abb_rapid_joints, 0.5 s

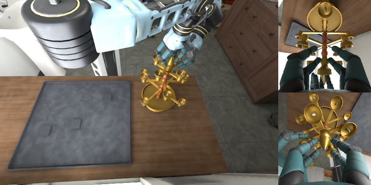R joints 88 33 -90 109 94 -88 -167, 397 -62 328, -11 5 -99, -47 -88 0, 32, tips 18 -24 131, 19 24 131, -19 24 131, -19 -23 131. L joints 80 45 -103 105 -65 39 34, 422 10 268, -8 -71 -70, 99 -11 0, 34, tips 19 25 131, 19 -25 131, -19 -17 133, -19 16 133. Torso joints 854. Base. Camera 527 -448 686, -29 44 -85, 79 61 5
T_ROB_R: MoveAbsJ [87.8,33.2,-90.2,109.0,94.4,-87.7,-166.6], vmax, fine, tool0;
T_ROB_R: g_MoveTo 31.5;
T_ROB_R: Set_thumb [18.4,-24.0,130.7];
T_ROB_R: Set_index [18.6,23.7,130.5];
T_ROB_R: Set_middle [-18.6,23.6,130.9];
T_ROB_R: Set_ring [-18.6,-23.2,130.7];
T_ROB_L: MoveAbsJ [80.3,44.7,-103.1,105.1,-64.6,39.1,33.9], vmax, fine, tool0;
T_ROB_L: g_MoveTo 33.9;
T_ROB_L: Set_thumb [18.8,25.1,131.3];
T_ROB_L: Set_index [18.6,-24.9,130.7];
T_ROB_L: Set_middle [-18.6,-16.7,133.3];
T_ROB_L: Set_ring [-18.6,16.4,133.0];
Set_torso [854.0];
Set_base [0.0,0.0,0.0];

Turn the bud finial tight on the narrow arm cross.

T_ROB_R: MoveAbsJ [87.7,33.3,-90.1,108.9,94.4,-87.4,-162.7], vmax, fine, tool0;
T_ROB_R: g_MoveTo 25.3;
T_ROB_R: Set_thumb [18.4,-20.7,130.9];
T_ROB_R: Set_index [18.6,21.2,130.7];
T_ROB_R: Set_middle [-18.6,14.9,130.9];
T_ROB_R: Set_ring [-18.6,-16.2,130.7];
T_ROB_L: MoveAbsJ [80.3,44.6,-103.2,105.1,-64.8,39.0,34.1], vmax, fine, tool0;
T_ROB_L: g_MoveTo 33.4;
T_ROB_L: Set_index [18.6,-24.9,130.6];
T_ROB_L: Set_middle [-18.6,-4.2,129.7];
T_ROB_L: Set_ring [-18.6,3.5,128.6];
Set_base [-0.1,-0.1,0.0];
